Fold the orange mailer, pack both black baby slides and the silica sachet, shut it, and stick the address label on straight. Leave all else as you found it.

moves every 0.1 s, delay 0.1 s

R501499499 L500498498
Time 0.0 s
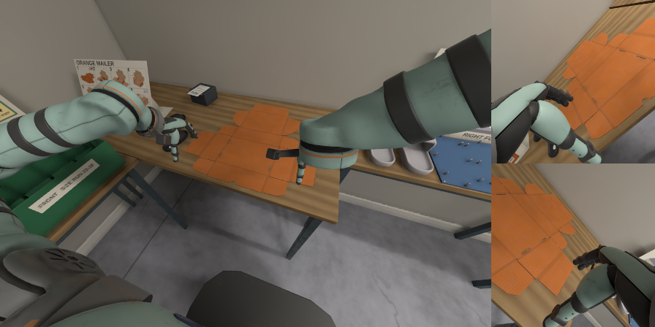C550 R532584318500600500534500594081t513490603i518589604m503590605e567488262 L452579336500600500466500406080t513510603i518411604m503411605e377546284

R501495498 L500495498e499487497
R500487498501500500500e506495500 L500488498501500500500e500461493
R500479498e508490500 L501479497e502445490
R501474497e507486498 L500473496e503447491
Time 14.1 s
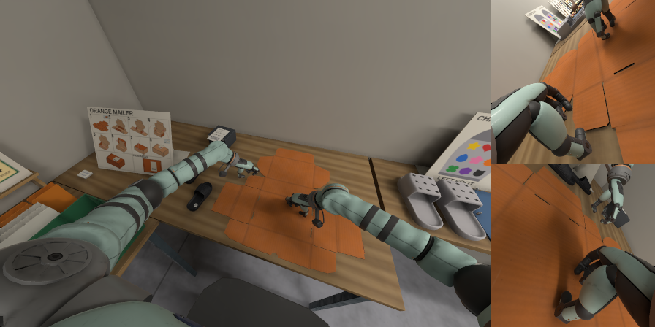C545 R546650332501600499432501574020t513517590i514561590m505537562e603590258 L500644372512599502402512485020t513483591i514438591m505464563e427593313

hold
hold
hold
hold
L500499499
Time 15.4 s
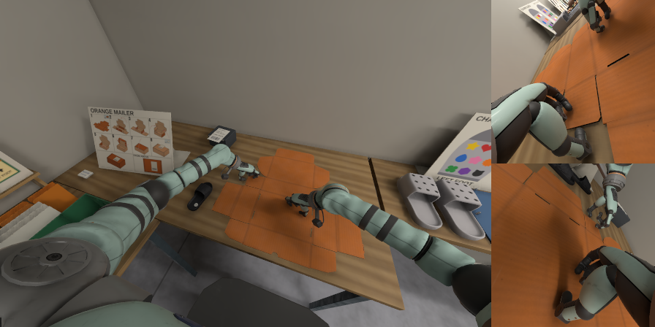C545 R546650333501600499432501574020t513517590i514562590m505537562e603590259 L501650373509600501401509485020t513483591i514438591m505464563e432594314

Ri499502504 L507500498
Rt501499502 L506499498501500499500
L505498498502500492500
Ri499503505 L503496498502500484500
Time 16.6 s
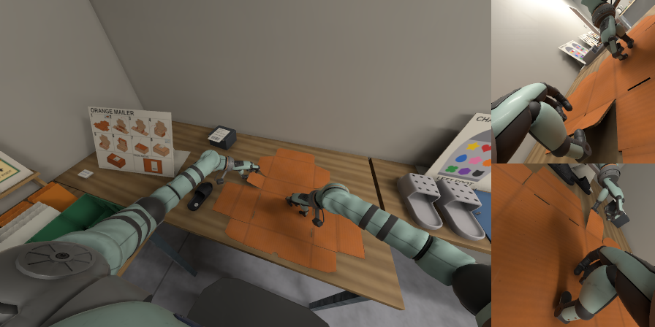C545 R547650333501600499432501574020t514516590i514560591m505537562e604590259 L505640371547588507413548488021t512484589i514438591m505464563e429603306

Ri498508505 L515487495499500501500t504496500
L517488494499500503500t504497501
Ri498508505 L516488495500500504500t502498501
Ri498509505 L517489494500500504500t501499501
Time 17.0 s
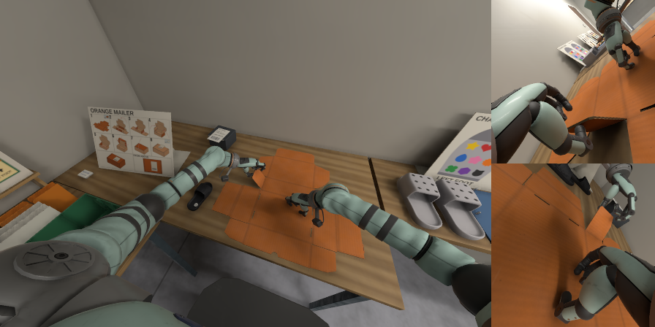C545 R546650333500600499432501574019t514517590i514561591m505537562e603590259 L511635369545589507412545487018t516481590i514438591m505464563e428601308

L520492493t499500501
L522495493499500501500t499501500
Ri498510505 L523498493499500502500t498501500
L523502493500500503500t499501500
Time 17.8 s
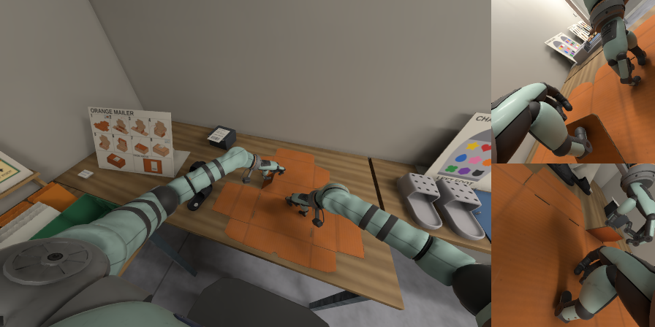C545 R546650333500600500432500574019t514517591i514561591m505537562e603590259 L529636363533594505407533486020t514483591i514438591m505464563e437598312

L515515495499500507500
Rt501498501 L512516497499500504500
L509516497
Rt501497501 L506513498500500501500
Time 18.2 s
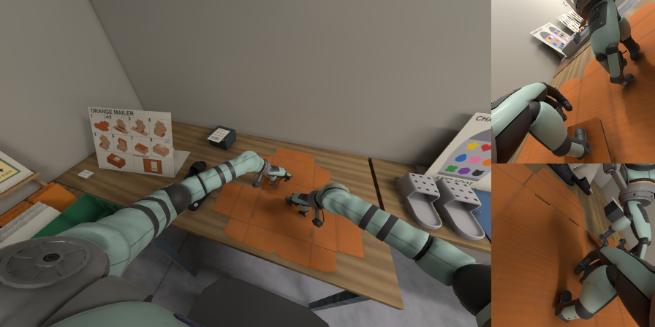C545 R546650333500600499432501574019t514518591i514562591m505537562e603590259 L535643361525597503404525486020t514483590i514438591m505464563e446598313

Ri497511506 L503507499
hold
Rt501497502i497512506
hold
hold
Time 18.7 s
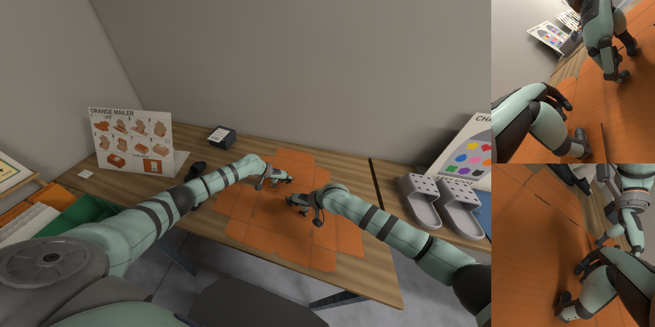C545 R546650333500600500432500574019t514517591i514561591m505537562e603590259 L537646360524597504404524486020t514483590i514438591m505464563e448599313

Ri497513505
L500500501t499501500
L500501502
Rt500496501
Ri497513505
hold
Ri497514505 Lt501500500
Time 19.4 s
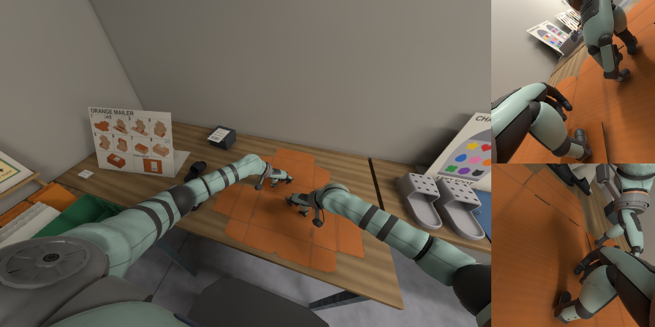C545 R546650333500600500432500574021t514516591i514562591m505537562e603590259 L537646360524597503404524486021t513484590i514438591m505464563e449599313

L499498501
L495489502
L491479503
R501511499 L488475505
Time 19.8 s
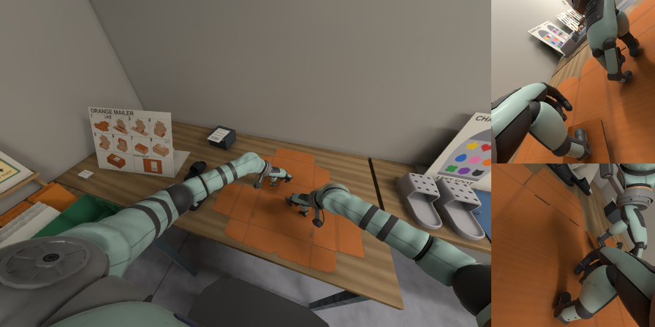C545 R546650333500600500432500574021t514516591i514562591m505537562e603590259 L535643361524597504404524486021t514484590i514438591m505464563e447598313

Ri497514505 L484474507t500499500e481488508
Rt500498501 L481472507
L482473504
Ri497515505 L490486491499504504500
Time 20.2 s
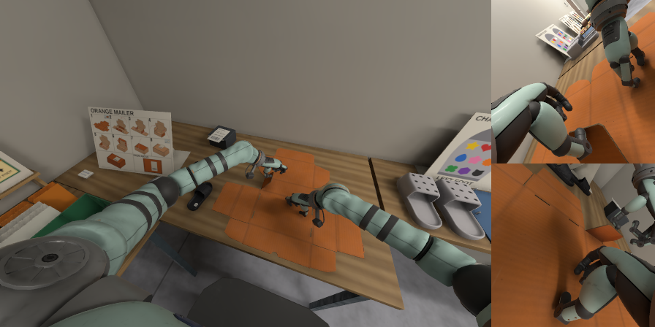C545 R546650333500600500432500574021t514516591i514562591m505537562e603590259 L528631363524597504404524486020t514483590i514438591m505464563e439593317

R502509499 L500501475499508509500
R504499498 L508512464499510512500
R509488498499501499500t501499500 L513519459499511513500
R516481503500501500500t500501499i498510502 L513524461499510512500
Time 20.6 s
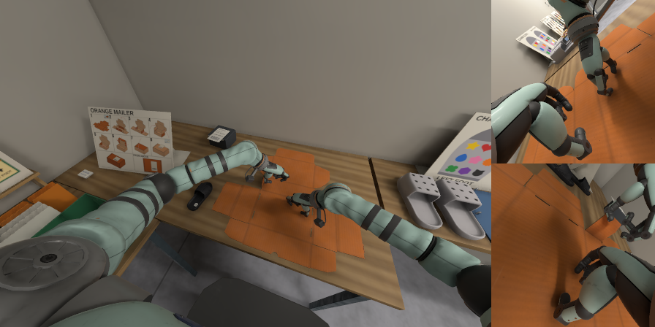C545 R547648332500600499432501574027t514515591i512571595m505537562e604589258 L528633351510599501401510498020t514483590i514438591m505464563e436591317

R523477506501500501500t500502499i501494498 L510527466499508510500
R531480510503500502500i502488496 L506529478500505505500
R537485514504500503500i502488496 L502529490500502502500
R540489516504500503500 L499522497
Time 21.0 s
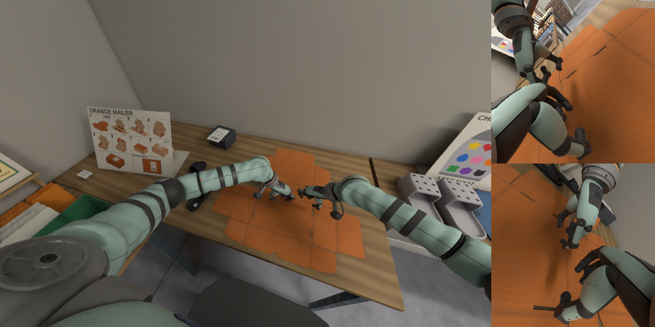C546 R559640335498600502433497574023t514516590i513567593m505537562e609584255 L531646338498600500400498508020t514483590i514438591m505464563e441594315

R541492517504500503500 L499514500
R540497514504500503500 L499510500
R539504509503500503500 L498512500
R533515502 L498513500t500500501i500499503
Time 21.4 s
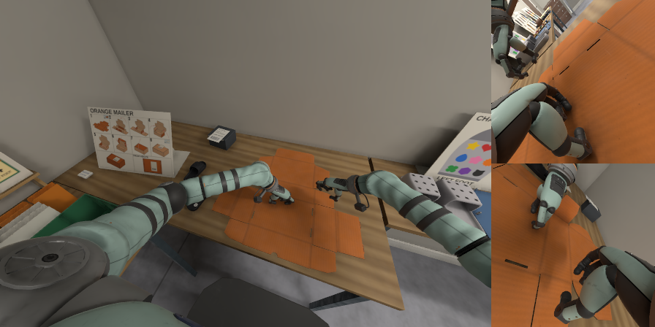C545 R577638343493599508433489573020t514517590i514562592m505537562e612583254 L532651339499600500400499508019t514483589i514438589m505464563e444597314

R526522497 Lt500499501i500500502
R515516497 Lt500496501i500503502m500500498
Lt500493500i500506501m500500497
Lt500492500
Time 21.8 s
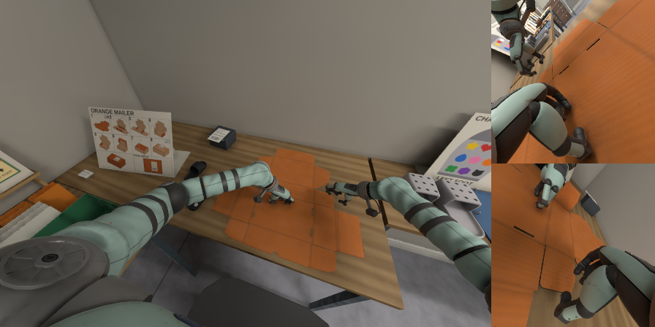C545 R587645342492599508433488573020t514517590i514562592m505537562e610587253 L532651340499600500400499508019t514483589i514439589m505463562e444597314

Lm500500497
Lt500495501m500500497
Lt501498502i500502502
R499499502 Lt501500502i500501502m500500497
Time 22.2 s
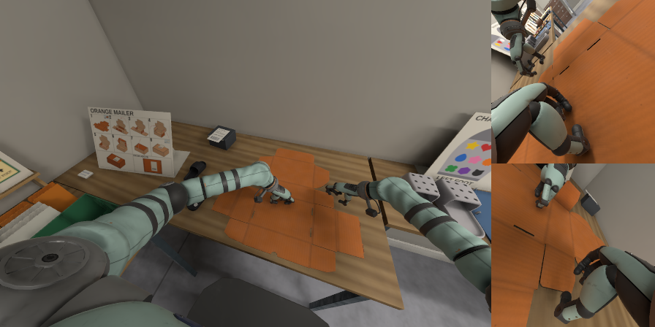C545 R587645342492599509433488573020t514517590i514562592m505537562e610587253 L532651340499600500400499508014t513479588i514441588m505463558e444597314

R499499503 Lt501502502i500500503
Li499499503
Lt500503502m500500501
Li499498503m500500502
Lt500503503m500500503
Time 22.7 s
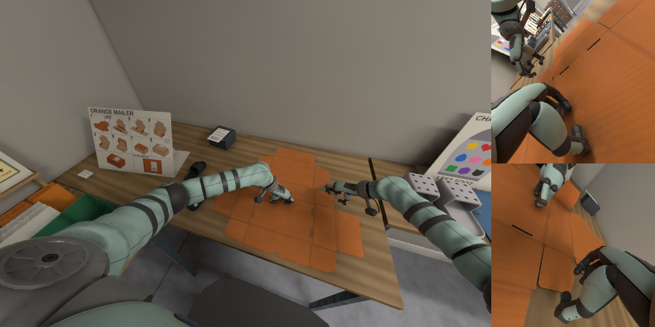C545 R586645343492599509433488573020t514517590i514562592m505537562e610587254 L532651339499600500400499508014t513479588i514441588m505463556e444597314

R499502500 Lm500500503
R499507501499500499500 Lt500504503
R499510501 Lm500500502
R499511501499500498500
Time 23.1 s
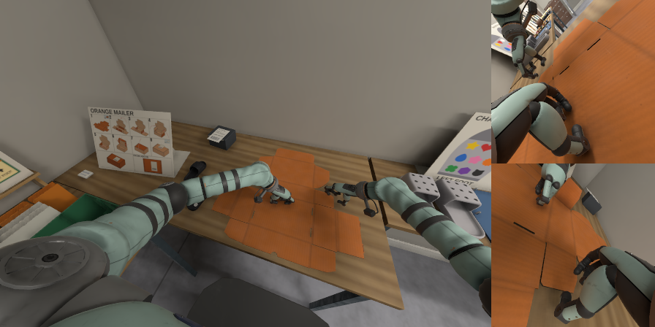C545 R586648343493599508433489573020t514517590i514562592m505537562e609588254 L532651340499600500400499508014t513479588i514441588m505463559e444597314

R497509502499500498500
R495503503 Lm500500501
R494501502499500500500t501500500i500501500
R493501503
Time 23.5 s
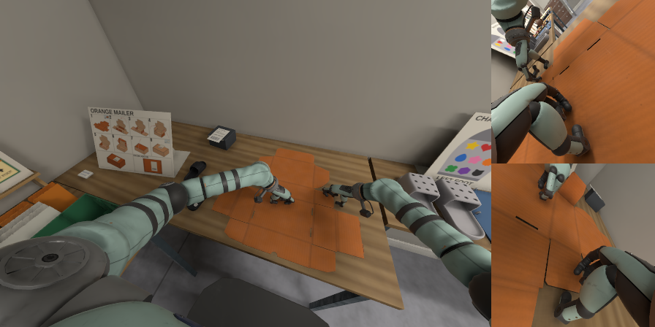C545 R585650343494600507433491574020t514516590i514561591m505537562e607589256 L532651340499600500400499508014t513479588i514441588m505464561e444597314

R493500502502500502500
R495498501508500507500t500501501
R496496500513500512500
R497493500514500513500t501502500
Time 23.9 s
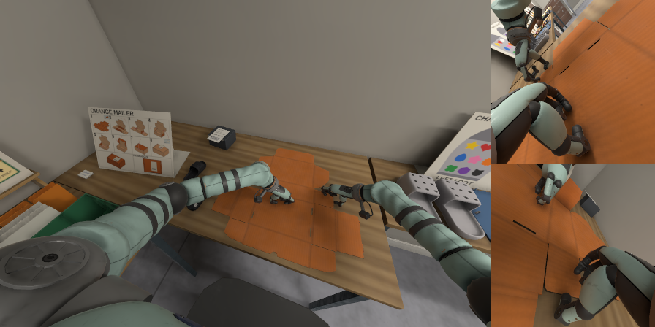C545 R584649344487598514434481572022t513515591i514562591m505537562e606591254 L532651340499600500400499508014t513479588i515441588m505464561e444597314

R497491501514500513500t502503499
R497488501513500513500
R495486501511500510500t503505498
R493485503
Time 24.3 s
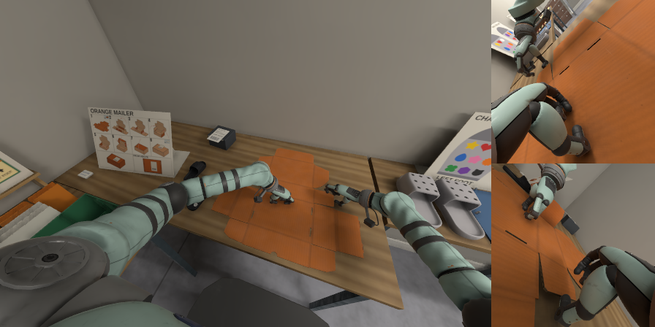C545 R583645344469589533440455566023t512514591i514562591m505537562e604598247 L532651340499600500400499508014t513480588i515442588m505464561e443597314

R490485504t503506498
R488484505
R486485506t504506499
R483487506499500500500
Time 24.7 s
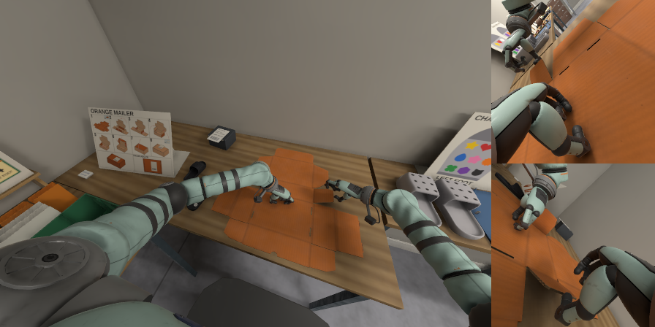C545 R581638345468588535440452565021t513516589i514562591m505537562e606598246 L532651340499600500400499507015t513480588i515442588m505464561e443597315

R481490507497500498500t504505500e505490506
R479493508496500497500
R477496509497500498500
R476498509499500499500t502499502
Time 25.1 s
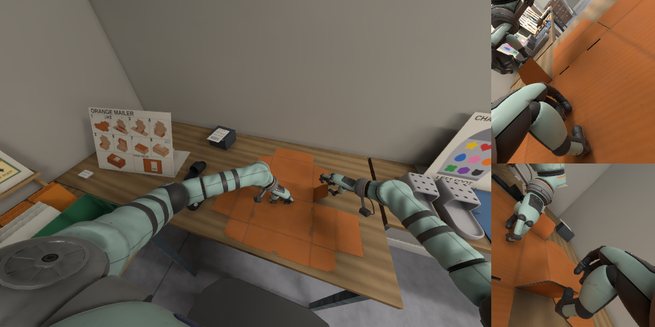C545 R574632348471590532439457567015t515522587i514562591m505537562e608593249 L532651340499600500400499507015t513480588i515441588m505464561e444597315

R475502509499500499500t500496503 L497511499500501501500
R475505509499500499500t499493504
R476503509498500498500t499495503
R477506508495500496500t498496503
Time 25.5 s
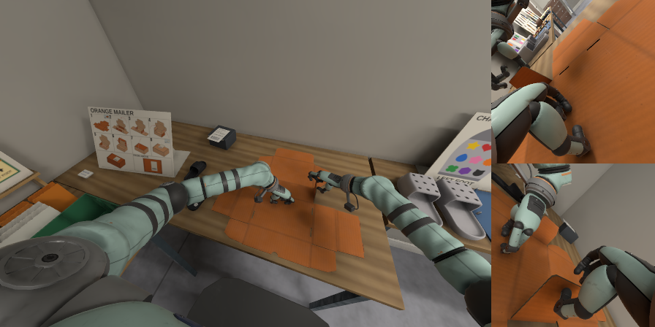C545 R564633351473592530438460568018t516519590i514562591m505537562e606593253 L532651339499600500400499508015t513480588i515441588m505464561e444597314

R477509508494500494500t498497502
R479513508494500493500
R482515507494500494500
R486516506495501496500
